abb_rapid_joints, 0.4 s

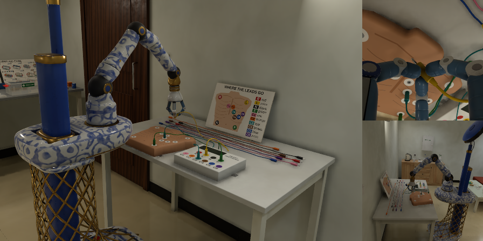R joints -7 37 -9 102 2 40 80, 536 -21 131, 2 -7 -100, 13 -99 7, 10, tips 0 -11 131, 12 6 132, -12 5 132. Torso joints 591. Base. Camera -713 -1258 614, 69 66 -28, 70 -72 3
MoveAbsJ [-6.8,36.7,-9.4,102.2,2.2,40.4,80.3], vmax, fine, tool0;
g_MoveTo 9.6;
Set_thumb [0.0,-11.4,130.9];
Set_index [12.5,5.9,132.0];
Set_middle [-12.1,5.4,132.2];
Set_torso [590.6];
Set_base [0.0,0.0,0.0];

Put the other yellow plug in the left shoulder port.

MoveAbsJ [-18.4,36.6,-26.1,111.7,-13.2,31.1,91.1], vmax, fine, tool0;
g_MoveTo 0.0;
Set_thumb [0.0,-11.4,131.4];
Set_index [6.5,6.0,128.0];
Set_middle [-6.2,4.3,128.4];
